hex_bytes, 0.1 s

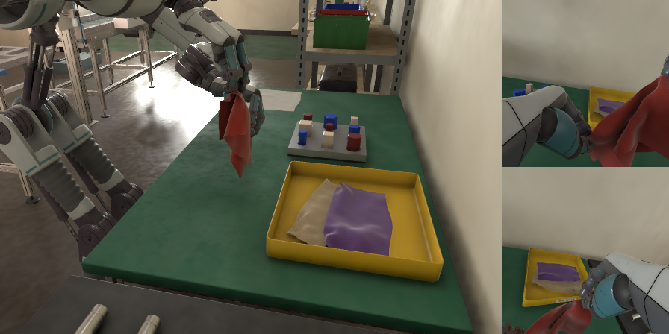R -46 245 851, 14 99 -5, 65 -13 -75, 0, tips 21 67 148, 32 81 154, 6 67 151. L -8 394 946, 16 74 -65, -99 12 -11, 0, tips 22 -47 154, 30 -64 155, 6 -60 154. Base. Camera 1303, 0 47 88, 100 0 0

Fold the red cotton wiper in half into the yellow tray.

7EB80F813818804766FFF8008008008008008008008008008007F27D680579F839FFF800800800800800800800800800800800800
